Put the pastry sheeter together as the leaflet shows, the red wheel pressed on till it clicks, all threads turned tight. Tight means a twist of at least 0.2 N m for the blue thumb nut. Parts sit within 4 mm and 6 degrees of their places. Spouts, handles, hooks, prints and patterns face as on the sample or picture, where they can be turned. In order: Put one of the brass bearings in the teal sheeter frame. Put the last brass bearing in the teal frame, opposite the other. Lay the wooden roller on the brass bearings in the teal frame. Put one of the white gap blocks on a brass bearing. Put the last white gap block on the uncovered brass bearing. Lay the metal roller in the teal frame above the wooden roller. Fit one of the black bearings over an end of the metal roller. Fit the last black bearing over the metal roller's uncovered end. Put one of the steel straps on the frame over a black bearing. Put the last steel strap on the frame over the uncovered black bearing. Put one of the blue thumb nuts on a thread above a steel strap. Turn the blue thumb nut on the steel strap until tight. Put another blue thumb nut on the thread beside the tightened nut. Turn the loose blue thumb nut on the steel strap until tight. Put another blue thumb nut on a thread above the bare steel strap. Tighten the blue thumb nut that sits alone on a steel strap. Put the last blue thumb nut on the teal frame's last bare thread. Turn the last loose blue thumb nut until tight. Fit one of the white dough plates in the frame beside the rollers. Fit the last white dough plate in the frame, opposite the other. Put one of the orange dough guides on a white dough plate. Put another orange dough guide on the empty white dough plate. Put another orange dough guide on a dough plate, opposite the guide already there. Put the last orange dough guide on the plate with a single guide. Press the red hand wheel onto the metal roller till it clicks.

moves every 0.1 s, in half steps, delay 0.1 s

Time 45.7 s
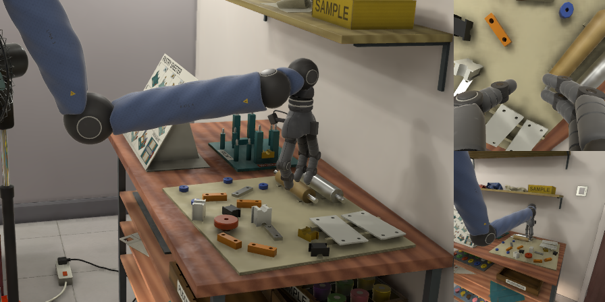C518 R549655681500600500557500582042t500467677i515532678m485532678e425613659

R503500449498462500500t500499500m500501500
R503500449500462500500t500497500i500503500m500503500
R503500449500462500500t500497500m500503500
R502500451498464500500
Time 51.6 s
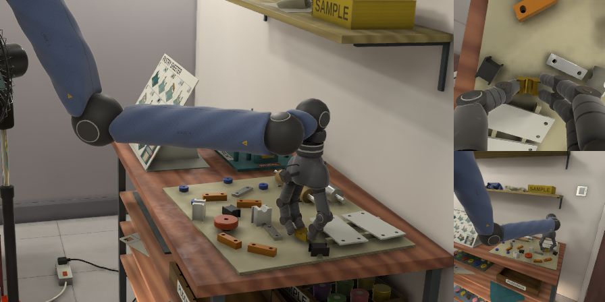C518 R550669634500600501439500579030t500473677i515526678m485526678e431612651

R497500497
hold
Rt500510497m500492498
Rt500508497i500494498m500494498
Rt500503499i500498499m500498499
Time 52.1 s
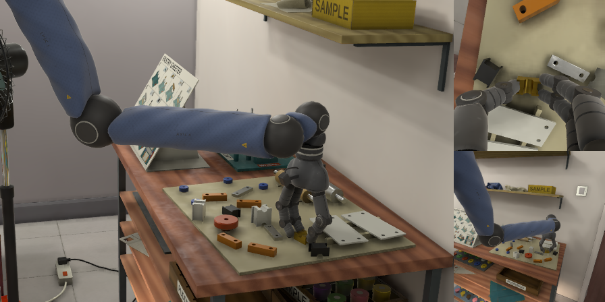C518 R550670634500600500439500579030t500474676i515526678m485526678e430612649

Rt500499500i500501500m500501500
Rt500498500i500502500m500502500
Rt500497500i500503500m500503500
Rt500496500i500504500m500504500
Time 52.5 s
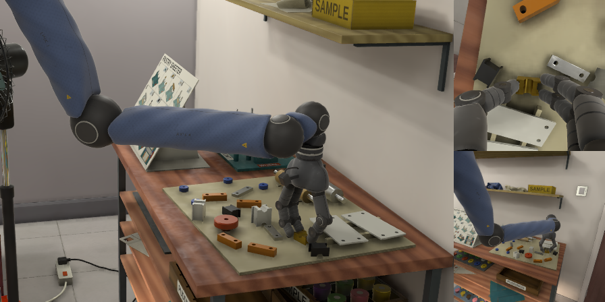C518 R550670634500600500439500579034t500471676i515528678m485528678e430612649

Rt500492500i500507500m500507500
R498496500m500506500
hold
Rm500502500
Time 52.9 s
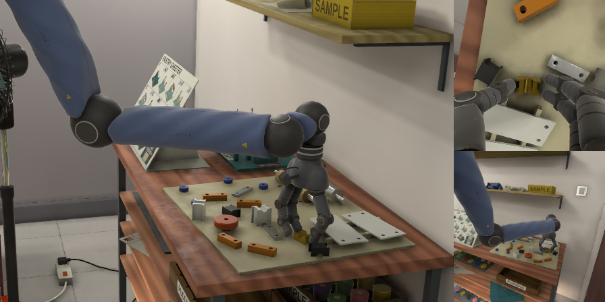C518 R550670634500600500439500579048t500464677i515534678m485534678e430612649

hold
hold
R498480500
R498464500t500504500i500496500m500496500
R500458502500512500500t500502500i500498500m500498500
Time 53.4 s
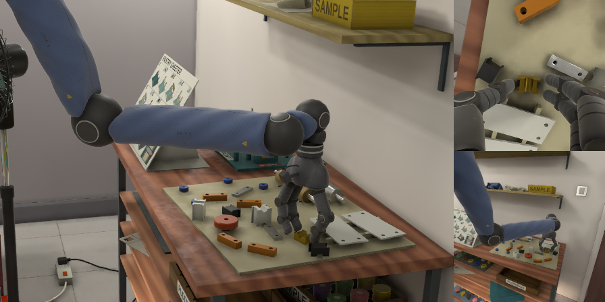C518 R550667634500600501439500579050t500463676i515535678m485535678e430612650

R500462506500524500500t500506499i500495499m500495499
R501468504499532498500t500501500i500499500m500499500
R503474505500536498500t500505499i500496499m500496499
R501480504500538498500t500500501i500499500m500499500
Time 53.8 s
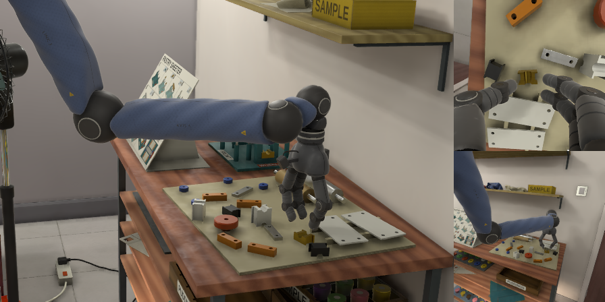C518 R551661635501600500454500589042t500467676i515531678m485531678e431611655

R501484504500540498500t500503500i500498500m500498500
R500492502500538498500t500499501i500500501m500500501
R500498500500538500500
R499502498500538500500
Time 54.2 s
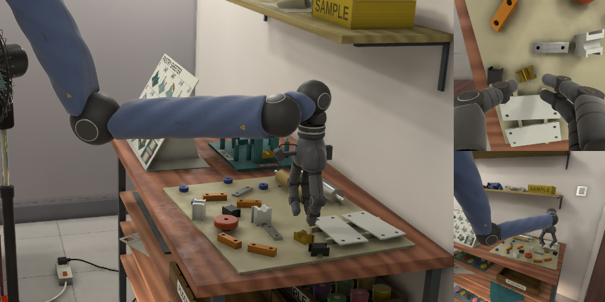C518 R551659636501600500481500598039t500469677i515530678m485530678e429612654

R499502498500538500500
R497500497502538500500
R496498499502540500500e501500490
R496498501500540498500
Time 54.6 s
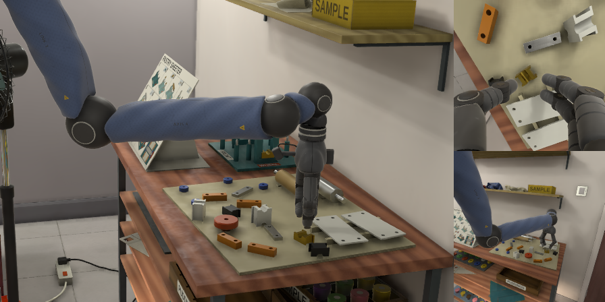C518 R551660635500600500510500599040t500468677i515530678m485530678e427613650

R496498501500538498500
R496498499500538500500
R497496497500538500500
R497498497500538500500
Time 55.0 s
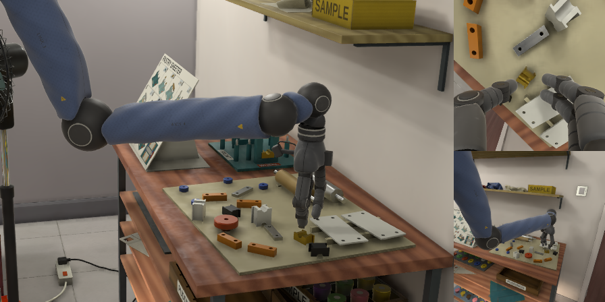C518 R551660636500600500539500592040t500468677i515530678m485530678e426614648

R494498499502538500500
R494498499500538500500
R494498499500538500500
R494498499500538500500
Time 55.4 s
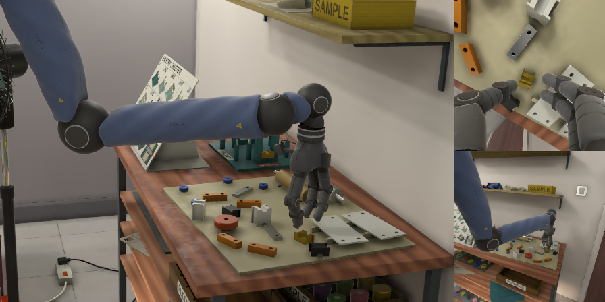C518 R550660635500600500563500577040t500468677i515530678m485530678e424615646

R494498499500538498500
R496500499500538498500
R496502499500538500500
R496506499500534500500
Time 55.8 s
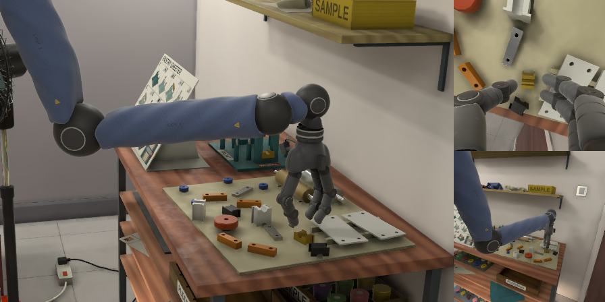C518 R550661635500600500583500556040t500468677i515530678m485530678e422616643

R496508499500528500500
R496504499500516500500
R496498499500506498500
hold
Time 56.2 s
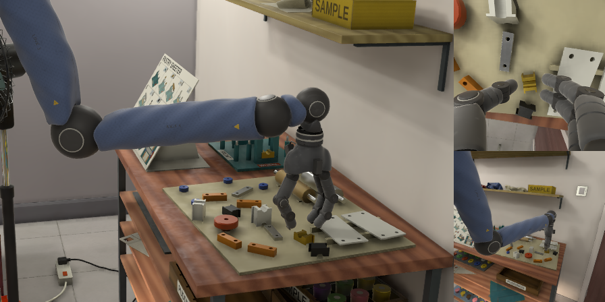C518 R550663635500600500591500541040t500468677i515530678m485530678e421616641

hold
R499506498
R499516498
R497520497
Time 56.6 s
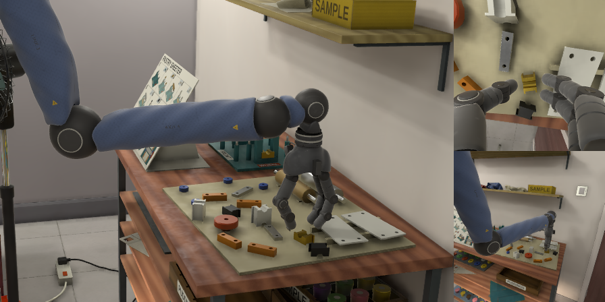C518 R550664635500600500591500541040t500468677i515530678m485530678e420617641

R496520499
R496520499
R498516500
R498508500
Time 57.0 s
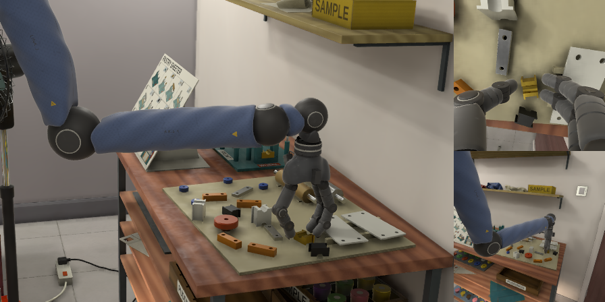C518 R549669635500600500591500541040t500468677i515530678m485530678e420617639

hold
hold
Rt500505500i500495500m500495500
Rt500506500i500494500m500494500
Rt500506500i500494500m500494500
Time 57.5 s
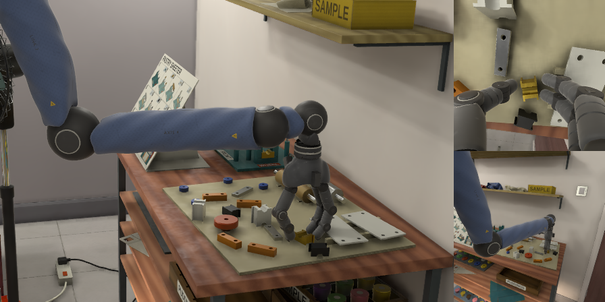C518 R549670635501600500591500541038t500469677i515529678m485529678e419617639

Rt500506500i500494500m500494500
Rt500506500i500494500m500500499
Rt500501500i500494500
Ri500494499
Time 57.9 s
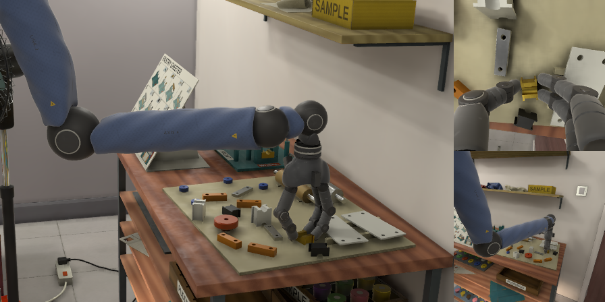C518 R549670635501600500591500541026t500476677i515522678m485525679e419617639

Rt500505498i500497499m500494499
Rt500511497i500495498m500491499
Rt500514495i500493497m500490498
Ri500492497
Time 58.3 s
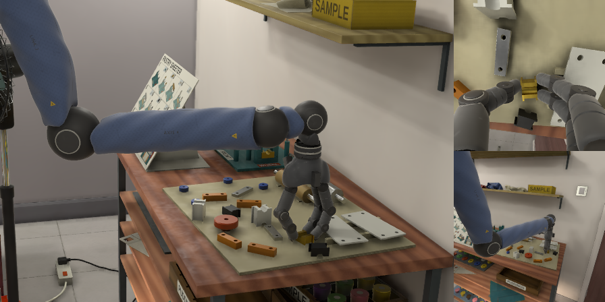C518 R549670635501600500591500541024t500476677i515520678m485524678e419617639

hold
Ri500491497m500491497
hold
hold
R498482500
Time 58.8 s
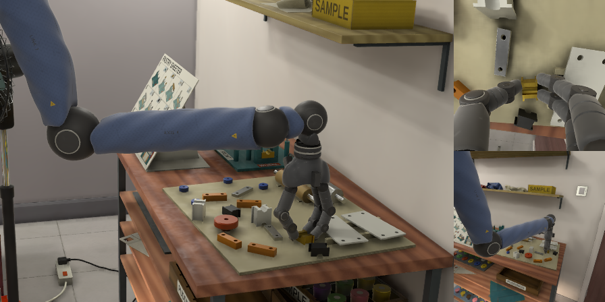C518 R549670635501600500591499541023t500477677i515521678m485524678e419617639

R498468501500498500500
R492456516500494500500
R485454535500488500500
R474458561500482500500
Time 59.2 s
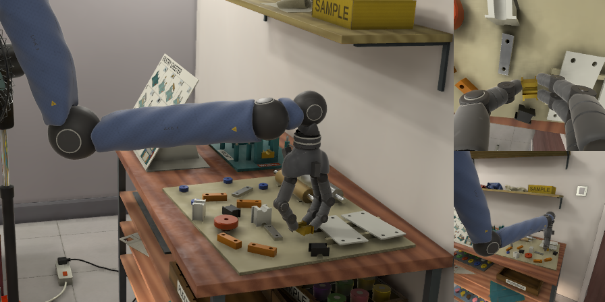C518 R548664637501600500590499544023t500477677i515521678m485524678e420617641

R466464582500478500500e489500543
R463474589500478500500
R463484589500480502500
R465490586501482502500
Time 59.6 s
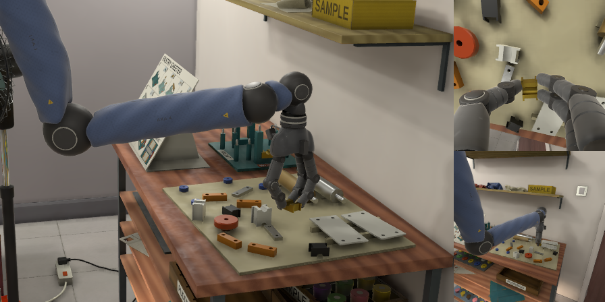C518 R542657655501600500582500557023t500477677i515521678m485524678e415618649

R466492584502484500500
R463492588502482500500
R462490593502480500500
R460490599502480500500
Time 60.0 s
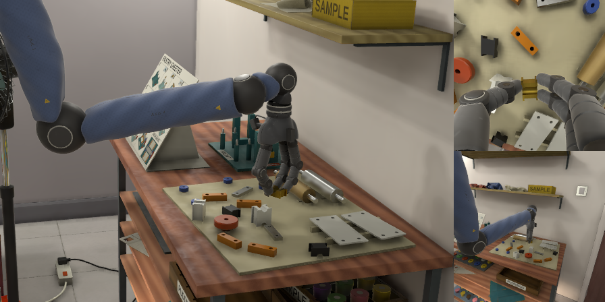C518 R535656674500600500573500568023t500477677i515521678m485524678e410618655

R462490602500480500500
R463488602500480500500
R465488603502480500500
R466488601502480500500
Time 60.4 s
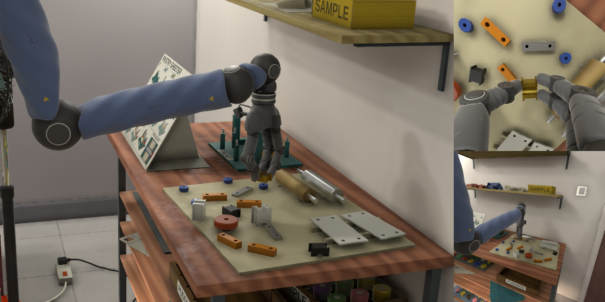C518 R527655696501600499562500578023t500477677i515521678m485524678e406619660

R466486601502480500500
R467486603502480500500
R469486604502480500500
R471486604502478500500
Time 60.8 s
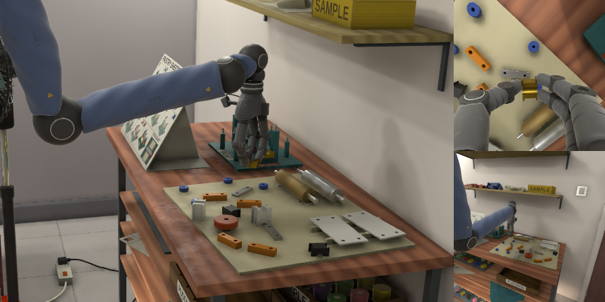C518 R520653718500600500550500587023t500477677i515521678m485524678e405617667

R472486602502480500500e512486549
R475484605502480500500
R477482606502480500500
R481482605502480500500
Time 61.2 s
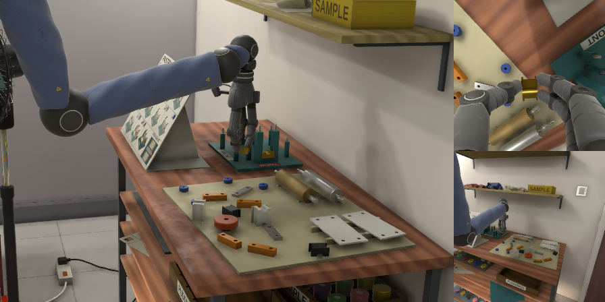C518 R515650741500600500536500593023t500477677i515521678m485524678e407615676

R484482603502478500500
R490480605502478500500
R496482604502478500500
R502482604502478499500t500511497m500490497
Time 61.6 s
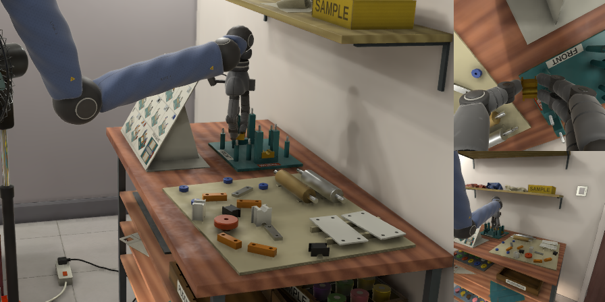C518 R513647764500600500521500598023t500477677i515521678m485524678e412610686

R510480604502476499500
R521480602502476500500
R530480601502476500500
R539480597502476499500
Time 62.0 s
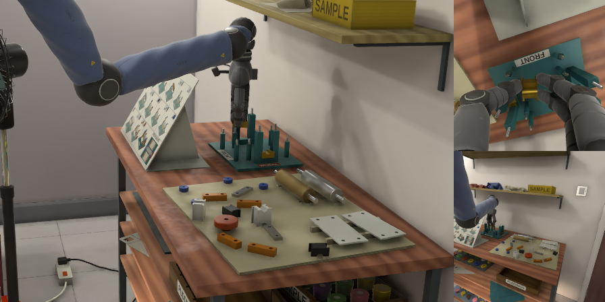C518 R516645786499600500503500600023t500477677i515520678m485524678e423601697

R539478590502476499500
R524476576504480501500
R504476565504484501500
R489484551504488499500
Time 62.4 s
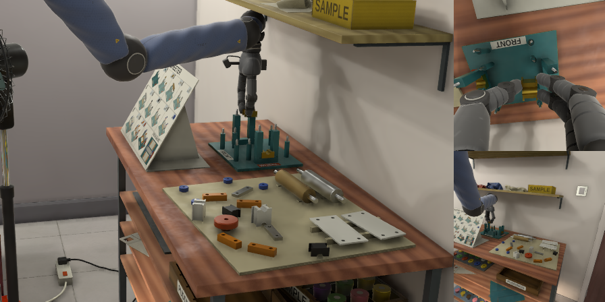C518 R523641805499600500487500599023t500477677i515520678m485524678e437587709

R481492541502490499500
R482506530500492498500
R490512522500494498500
R495510511
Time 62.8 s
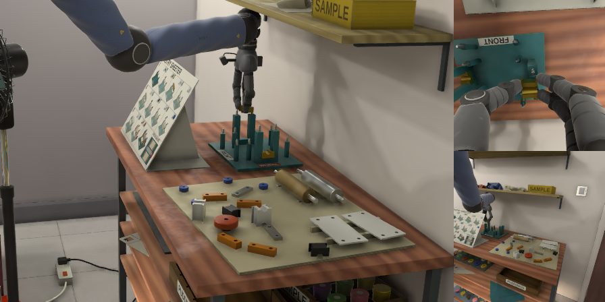C518 R520642814500600500480500598023t500477677i515520678m485524678e439582713

hold
hold
hold
hold
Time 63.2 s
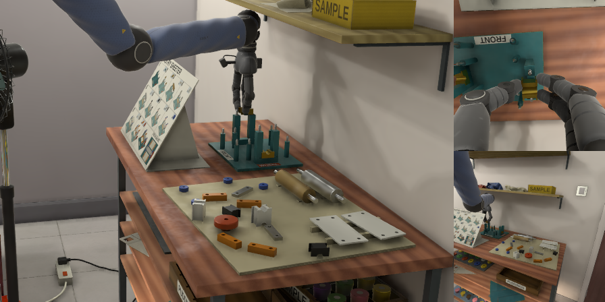C518 R520643815500600500479500598023t500477677i515520678m485524678e440581714

hold
R494496500
hold
hold
hold
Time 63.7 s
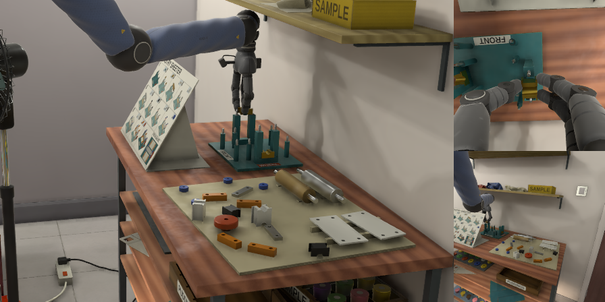C518 R519643815500600501479499598023t500477677i515520678m485524678e440581714

R497500497500498498500
R495506497501496496500
R494512499
R496516499
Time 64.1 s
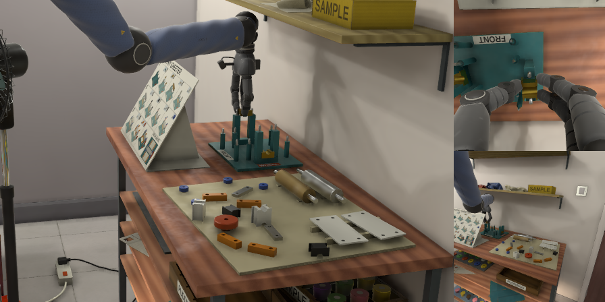C518 R519644815501600501477499597023t500477677i515520678m485524678e440582713

R497528497
R496540499
R498548500
R498548500
